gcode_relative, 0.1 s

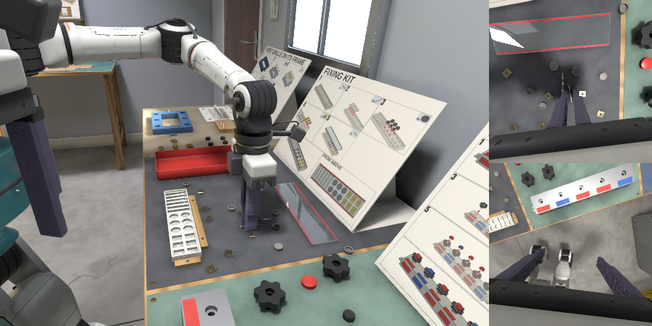R 342 -150 213, 0 0 -100, 0 -100 0, 128. L 500 231 12, -1 0 -100, 46 -89 0, 13. Base. Camera 567 -304 412, -13 89 -44, 99 16 3

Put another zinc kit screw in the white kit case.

T2 G91 G1 X0.0 Y0.0 Z0.0 A0.0 B0.0 C0.0 S0.4
